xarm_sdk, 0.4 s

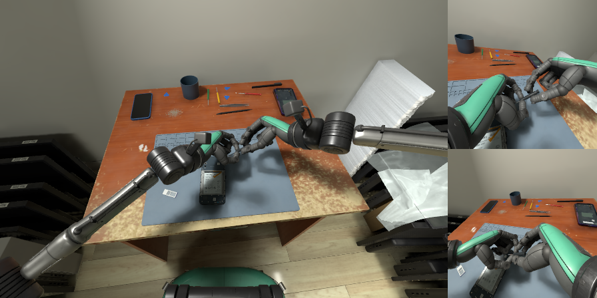R 464 -58 861, -11 68 -73, 99 9 -7, 14, tips 19 27 125, 21 56 125, 4 57 125, -9 33 67, -19 34 62. L 457 -44 828, 0 -80 -60, -100 0 -1, 0, tips 18 -38 106, 19 -57 107, 7 -44 65, -10 -40 58, -21 -40 53. Base. Head 0 44. Camera 148 0 1258, 60 0 -80, 0 -100 0
right.set_servo_cartesian([463.6, -57.8, 861.1, -174.8, -43.2, 91.5])
right.set_gripper_position(126)
right.move_thumb(19.0, 26.8, 125.2)
right.move_index(21.1, 55.5, 125.0)
right.move_middle(4.0, 56.5, 125.0)
right.move_ring(-8.7, 32.8, 67.2)
right.move_little(-19.5, 33.8, 62.2)
left.set_servo_cartesian([456.8, -43.5, 827.9, -179.5, -52.9, -90.4])
left.set_gripper_position(0)
left.move_thumb(17.9, -38.4, 105.7)
left.move_index(18.9, -56.9, 107.4)
left.move_middle(6.7, -43.9, 65.3)
left.move_ring(-9.7, -40.2, 58.2)
left.move_little(-21.1, -40.1, 53.0)
base.move(0.0, 0.0, 0.0)
head.move(0.1, 43.9)

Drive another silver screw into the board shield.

right.set_servo_cartesian([463.5, -57.7, 861.0, -174.8, -43.2, 91.5])
right.set_gripper_position(244)
right.move_thumb(15.0, 14.4, 125.4)
right.move_index(21.1, 56.7, 125.4)
right.move_middle(4.0, 57.5, 125.3)
right.move_ring(-8.8, 32.0, 67.8)
right.move_little(-19.0, 33.4, 62.5)
left.set_servo_cartesian([456.9, -43.4, 827.8, -179.5, -52.8, -90.4])
left.set_gripper_position(4)
left.move_thumb(17.9, -42.4, 103.7)
left.move_index(19.5, -53.4, 105.6)
left.move_middle(6.7, -44.3, 63.6)
left.move_ring(-9.9, -41.3, 56.0)
left.move_little(-21.3, -41.3, 50.8)
base.move(0.0, 0.1, 0.0)
head.move(0.2, 43.9)
